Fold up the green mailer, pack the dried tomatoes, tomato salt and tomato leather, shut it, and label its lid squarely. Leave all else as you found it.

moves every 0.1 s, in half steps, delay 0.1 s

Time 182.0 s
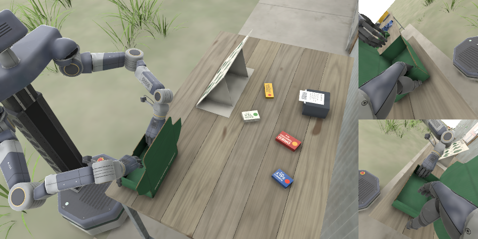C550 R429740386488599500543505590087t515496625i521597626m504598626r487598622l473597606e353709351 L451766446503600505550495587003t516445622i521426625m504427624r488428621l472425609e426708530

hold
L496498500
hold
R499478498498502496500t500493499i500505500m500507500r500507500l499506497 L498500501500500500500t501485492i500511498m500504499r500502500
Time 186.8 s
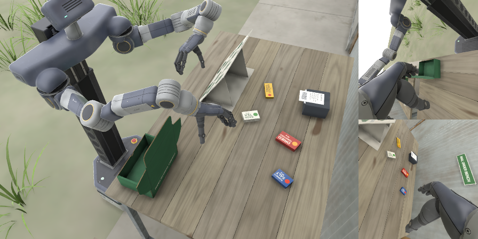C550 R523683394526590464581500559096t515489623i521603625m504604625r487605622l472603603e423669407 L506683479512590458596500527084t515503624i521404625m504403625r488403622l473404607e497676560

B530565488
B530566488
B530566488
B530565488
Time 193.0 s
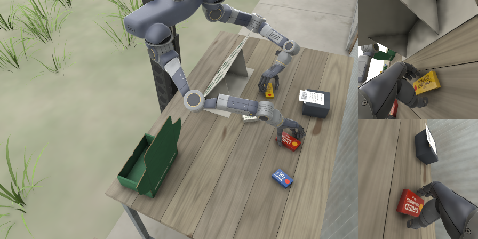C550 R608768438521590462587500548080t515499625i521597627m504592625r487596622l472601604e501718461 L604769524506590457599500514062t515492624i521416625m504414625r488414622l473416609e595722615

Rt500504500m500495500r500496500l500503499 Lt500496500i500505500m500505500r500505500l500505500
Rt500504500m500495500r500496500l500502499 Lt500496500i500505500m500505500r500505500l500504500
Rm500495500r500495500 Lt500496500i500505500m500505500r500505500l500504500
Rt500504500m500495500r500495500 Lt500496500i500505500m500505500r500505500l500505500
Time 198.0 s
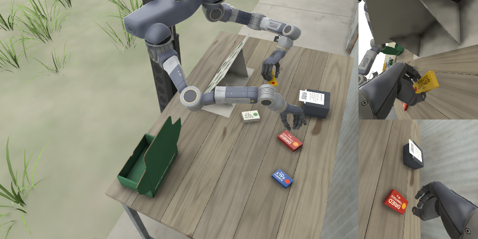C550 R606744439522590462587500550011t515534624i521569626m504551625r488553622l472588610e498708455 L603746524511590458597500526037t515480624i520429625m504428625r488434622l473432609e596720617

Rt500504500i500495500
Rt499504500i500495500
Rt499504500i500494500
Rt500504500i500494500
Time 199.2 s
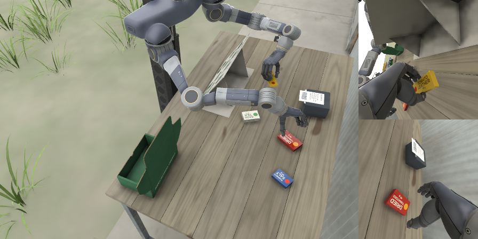C550 R607749439522590463586500552091t515494625i521599626m504601625r487599622l472599605e500709456 L603746524511590458597500526037t515480624i520429625m504428625r488434622l473432609e596720617

R501514502i500503499
R503514500500498500500
R503512500500496500500i500501500
R500512500
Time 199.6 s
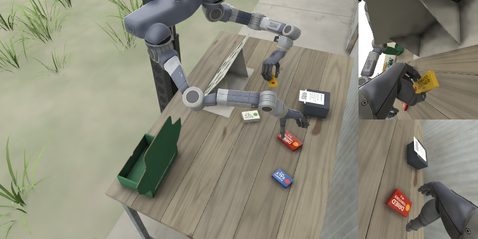C550 R609753439523590464584500554096t515492624i521603625m504603625r487603622l472600604e501711457 L603746524511590458597500526037t515480624i520429625m504428625r488434622l473432609e596720617

R500512500500498500500 Lt501488498m501504499
R500512500
R500512500500498500500
R501512502
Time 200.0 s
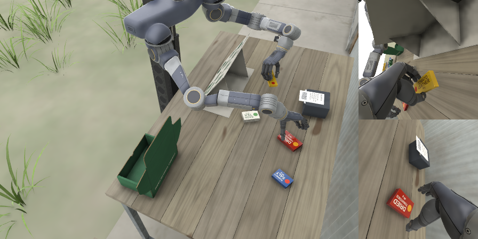C550 R609755438524590464584500555096t515492624i521602625m504603625r487603622l472600604e502712458 L603746524511590458597500526037t515480624i520429625m504428625r488434622l473432609e596720617

R501512502501498502500
R500512500
R500508500500498500500
hold
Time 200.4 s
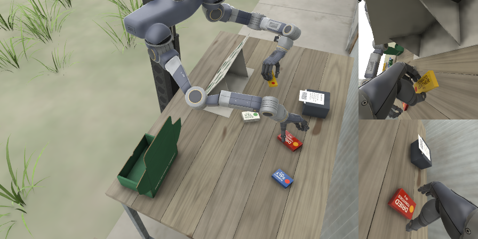C550 R610758438523591465583500556096t515492624i521602625m504603625r487603622l472600604e503712460 L603746524511590458597500526037t515480624i520429625m505428625r488434622l473432609e596720617

hold
hold
R496524501t500507500i500497500m500494500r500496500l500496502
R497548503500498500500
R497550503t500506500i500496499m500494500r500496500l500496502
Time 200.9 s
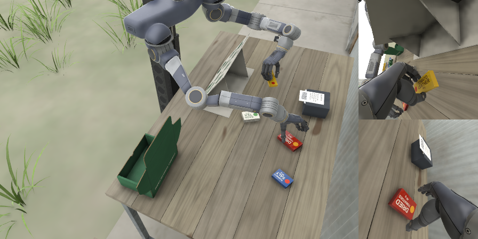C550 R610762439523591465583500556089t515495624i521600626m504599625r487601622l473598606e504715461 L603746524511590458597500526037t515480624i520429625m505428625r488434622l473432609e596720617

R497538503t500506500i500496499m500494500r500495500l500496502
R497520503t500507500i500495500m500495500l500496502
Rt500506500i500494500m500495500r500495500l500496502
R497498500t500506500i500493500m500495500r500495500l500495502
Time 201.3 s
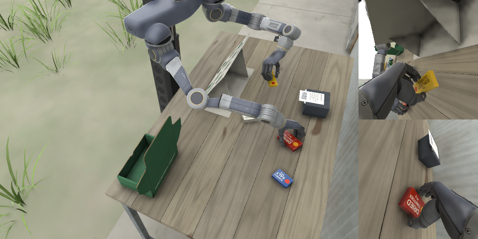C550 R610769439524591465582500557075t515504624i521594625m504592625r487595622l473593608e504717463 L603747524511590458597500526037t515480624i520429625m505428625r488434622l473432609e596720617

Rt500506500m500495500r500495500l500495501
Rt500505500i500494500m500495500r500495500l500495501
Rt500505500i500494500m500495500r500495500l500496500
Rt500505500i500494500m500495500r500495500l500496500
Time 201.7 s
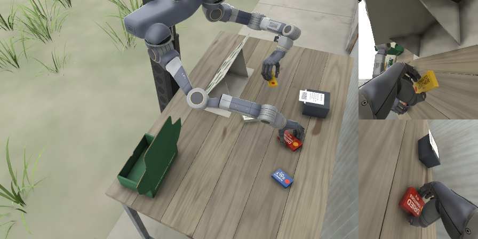C550 R610769439524591465582500557060t515510624i521585625m504585625r487588622l473586610e505717463 L603746524511590458597500526037t515480624i520429625m505428625r488434622l473432609e596720617

Ri500494500m500495500r500495500l500497500
Rt500499500i500499500m500495500r500495500l500496500
Rt500501500i500499500m499500500r500493500l500496500
Rt500508500i500497500
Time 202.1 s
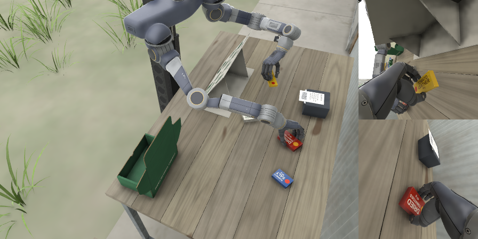C550 R610769439524591465582500557056t515511624i521582625m504581625r487582622l473581610e504717463 L603746524511590458597500526037t515480624i520429625m505428625r488434622l473432609e596720617

Rt501514499i500494500m500499500 Lt502488498i500509498
Rt501514499i500493500
Ri500491500m500495500r500498500
Ri499490499m500494499l500499500
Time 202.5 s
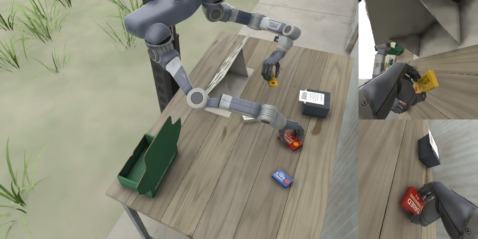C550 R610769439524591465582500557053t515514624i521582626m504582625r487577622l472579610e504717463 L603746524511590458597500526037t516480624i521429625m505428625r488434622l473432609e596720617

Rr500498500
Rt500512498
hold
R497492503 L497490500500498500500
R497464503e498480488 L494456502500488500500
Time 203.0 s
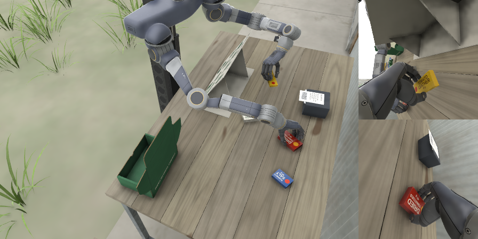C550 R610769439524591465582500557052t515514624i521581625m504581625r487576622l472578610e504717462 L603746524512590458596500527037t516480624i521429625m505429625r488434622l473432609e596719617

R496432501 L491420505500478500500
R491412502 L489406506500472500500
R488406505500496500500 L488404505500472500500e515456511
R488402507 L487404503500472500500e516448510
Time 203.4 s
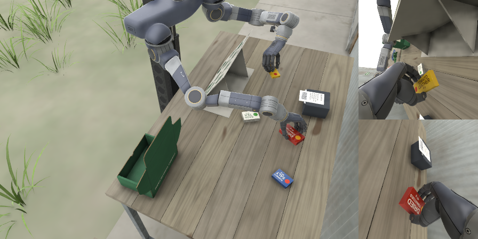C550 R609749439524591465581500558052t515514624i521581625m504581625r487576622l472578610e502710458 L601724525521590462588500547037t516480624i521429625m505429625r488434622l473432609e598712620

R485402507502496499500 L485404504500472500500e515448508
R484402508502494499500 L479408509500472500500e512448511
R485402507500494500500 L472410516500470500500t500487498e509446514
R486400509 L461414522500470500500e506444516
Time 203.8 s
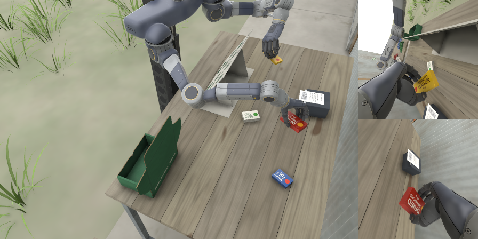C550 R606730441526591467579500561052t515514624i521581625m504581625r487576622l472578610e501701454 L598706527528590466577500563037t516480624i521429625m505428625r488434622l473432609e601700623

R484402508500496500500 L451422528500470500500e501444523
R484402508500494500500 L443430534500472500500e495440528
R485402507500494500500 L437436537500472500500
R484402508500496500500 L434440539500472500500
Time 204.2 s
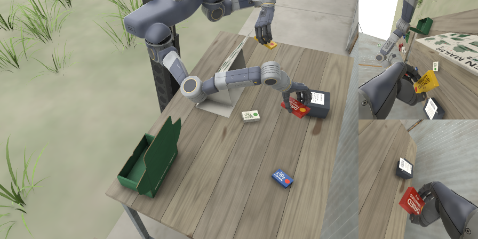C550 R603706442527591467577500564052t515514624i521581625m504581625r487576622l472578610e501689453 L584689536536590474559499580037t516480625i521429625m505428625r488434622l473432609e600686629

R479404509500496500500 L438446535498474501500
R469410516500494500500 L461468522498484501500
R455420524500494500500e481460493
R439438533500494500500 Le497496503
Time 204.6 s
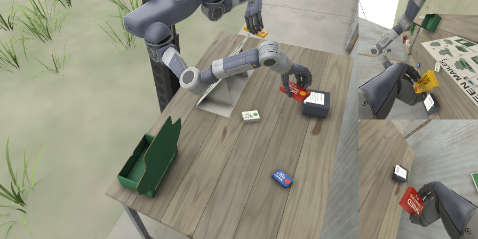C550 R597689446529590468574500567052t515514624i521581625m504581625r487576622l472578610e500679452 L578683540538590477551500586037t516480625i521429625m505428625r488434622l473432609e598679632

R424460540500494500500 L499498498
R415478545500494500500 Lt499488498i500509498
R411492546501494502500
R412500547501496502500e435520478
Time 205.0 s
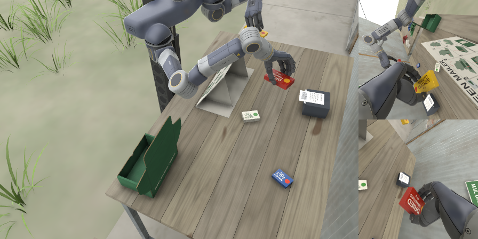C550 R579683455530590469571500570052t515514624i521581625m504581625r487576622l472578610e487681447 L578683540538590477551500586037t515480624i521429625m505428625r488434622l473432609e598678632

R412502547501496502500
R412500547501494502500
R412500550
R412500550502496499500e444516492
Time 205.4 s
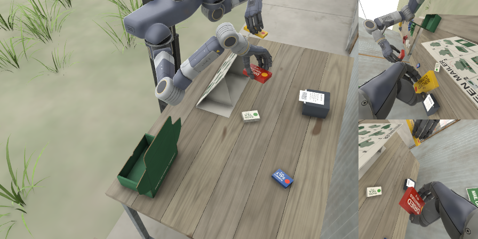C550 R560683466531590470569500573052t515514624i521581625m504581625r487576622l472578610e474686443 L578683540538590477551500586037t515480624i521429625m505428625r488434622l473432609e598678632

R412500547502494499500
R412500547501494502500
R412500547501496502500
R413500549501496502500e452510501
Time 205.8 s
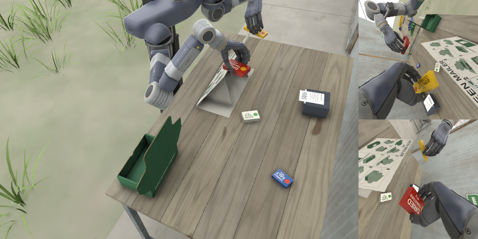C550 R541683476532590471566500575052t515514624i521581625m504581625r487576622l472578610e463689443 L578683540538590477551500586037t515480624i521429625m505428625r488434622l473432609e598678632

R419500546501494502500e457512502
R449500529e473506502
R482500510e493504501
Re500502500 Lt501488498m499503500
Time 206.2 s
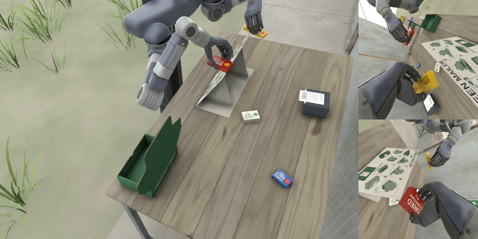C550 R530683482532590472564501577052t515514624i521581625m504581625r487576622l472578610e456690443 L578683540538590477551500586037t515480624i521429625m505428625r488434622l473432609e598678632

hold
hold
hold
Rt499513499m501497500
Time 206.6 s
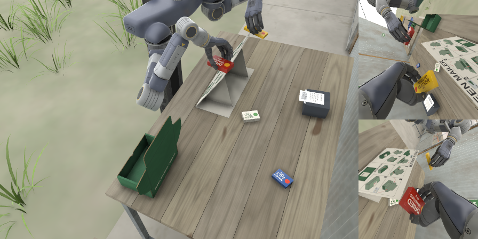C550 R530683482532591473564500577052t515514624i521581625m504581625r487576622l472578610e456690443 L578683540538590477551500586037t515480624i521429625m504428626r488434622l473432609e598678632

L498496504
R500498503 L498496504
Rt501513498i500492499m500496499r500498499
hold
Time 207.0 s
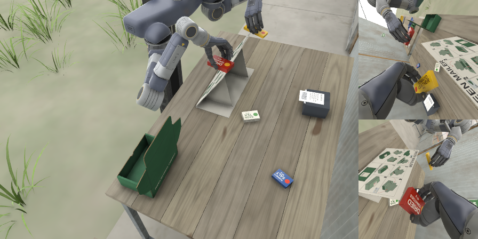C550 R530683482532591473564500577052t514514624i521581625m504581625r487576622l472578610e457690443 L578683540538590477551500586037t515480624i521429625m504428626r488434622l473432609e598678633

hold
Le507512486
Le516526469
Le523540452
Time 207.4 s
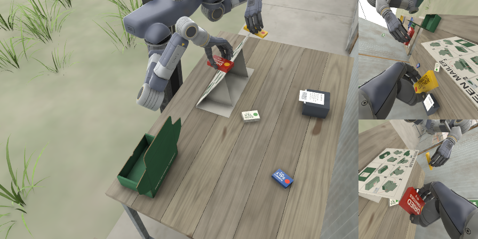C550 R530683483532591473564500577052t514514624i521580625m504581625r487576621l472578610e457690443 L578683540538590477551500586037t515480624i521429625m504428626r488434622l473432609e599681630

Le520536452
hold
hold
hold
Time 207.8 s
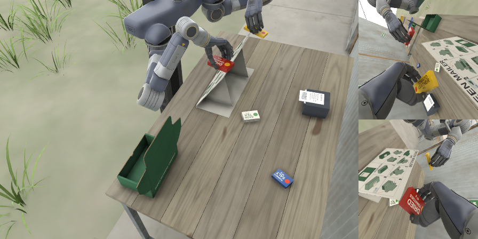C550 R530683482532591473564500577052t514514624i521580625m504581625r487576621l472578610e457690443 L578683540538590477551500586037t515480624i521429625m504428626r488434622l473432609e602685624

hold
hold
R498500501
B499497501
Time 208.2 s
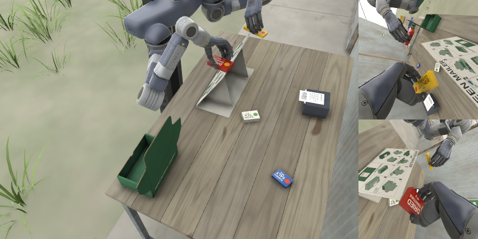C550 R530683482532591473564500577052t514514624i521580625m504581625r487576621l472578610e457690443 L578683540538590477551500586037t515480624i521429625m504428626r488434622l473432609e602685624

Rt502514499r500499500 B498492502
B496485503
B494479504
B493473505
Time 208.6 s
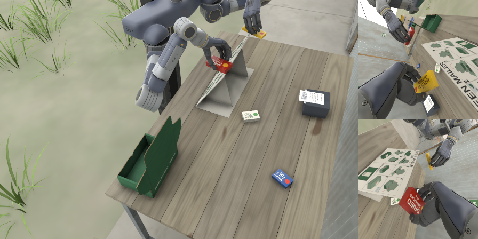C550 R526683480532591473563501577052t515514624i521581625m504581625r487576621l472578610e453690439 L574683538538590477551501586037t515480624i521429625m504428626r488434622l473432609e596685622

B491467506
B490461508
B489457509
B487452510
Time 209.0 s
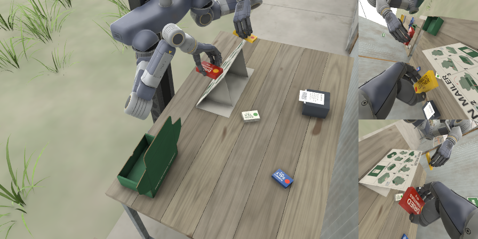C550 R514683471533591474561500579052t515514624i521581625m504581625r487576621l472578610e442690429 L560683530538590478549500587037t515480624i521429625m504428626r488434622l473432609e581685614

B486448511
B485443512
B485440512
B484437512
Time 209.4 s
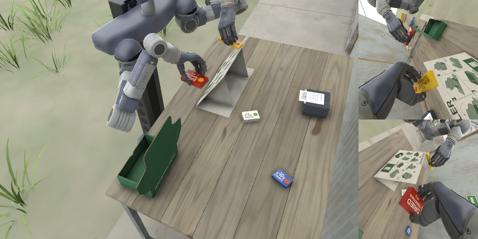C550 R497683457534591475559500581052t515514624i521581625m504581625r487576621l472578610e426690412 L541683518539590480545500589037t515480624i521429625m504428626r488434622l473432609e559685603

B483435513
B482433514
Rt500513499 Lt502488498m501503499 B482432514
B482431514
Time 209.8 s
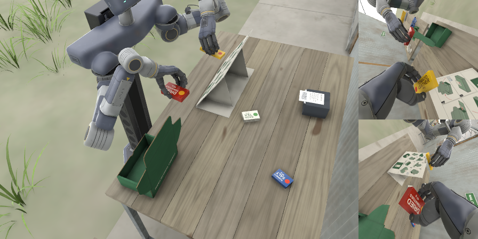C550 R477683439535591477555500583052t515514625i521581625m504581625r487576621l472578610e408690392 L518683502540590481542500591037t515480624i521429625m504428626r488434622l473432609e532685588

B483431514
B483431514
B482432514
B482434513
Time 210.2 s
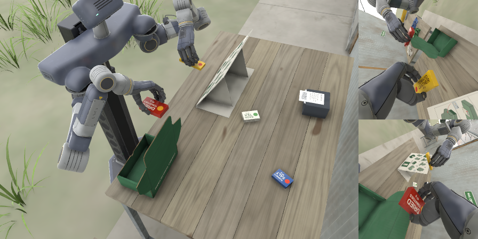C550 R457683420536591478551500586052t515514625i521581625m504581625r487576621l472578610e391690370 L496683484541590483538500593037t516480625i521429625m504429626r488434622l473432609e506685571

B483437513
B485440512
B485443512
B486446511
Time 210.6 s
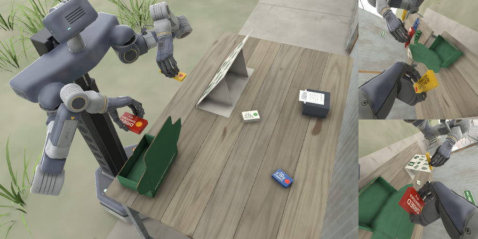C550 R440683403537591480548500588052t515514625i521581625m504581625r487576621l472578610e376690350 L476683468542590485534500594037t516480625i521429625m504429626r488434622l473432609e484685556

B487450510
B489455509
B490460508
B491465507
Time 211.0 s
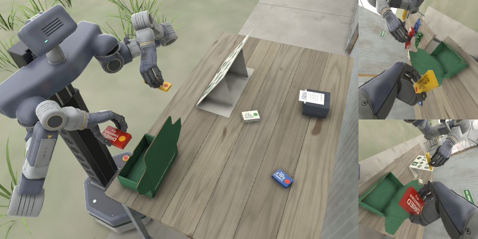C550 R427683387538591481545500589052t515514625i521581625m504581625r487576621l472578610e365690335 L461683454542590486531500595037t516480625i521429625m504429626r488434622l473432609e467685543

B492471506
B494477505
Lt500488498m500503499 B495483504
Rt499513498 B497490502
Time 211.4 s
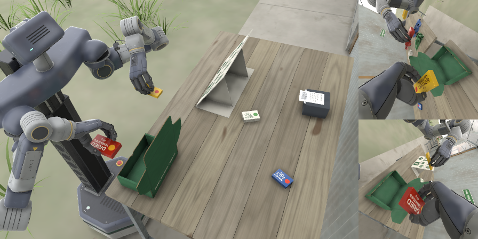C550 R421683381538591481544500590052t515514625i521581625m504581625r487576621l472578610e360690327 L454683448542590487530500595037t516480625i521429625m504429626r488434622l473432609e458685536

B499496501
hold
hold
hold
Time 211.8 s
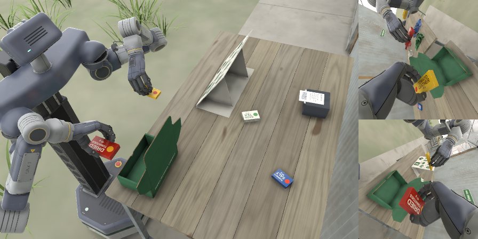C550 R422683382538591481544500590052t514514624i521581625m504581625r487576621l472578610e359690326 L455683449542590487530500596037t516480625i521429625m504429626r488434622l473432609e457685536

hold
hold
hold
hold
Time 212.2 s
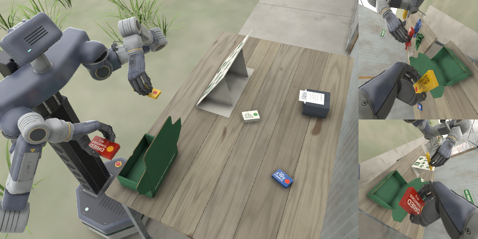C550 R421683381538591481544500590052t514514624i521581625m504581625r487576621l472578610e359690326 L454683449542590487530500595037t516480625i521429625m504429626r488434622l473432609e457685536

hold
R512538514t501513498 L503540514500504500500
R524576526 L507582528500508500500
R529590532 L510596533500508500500e459608531
R527588533 L510594533500508500500e448604530
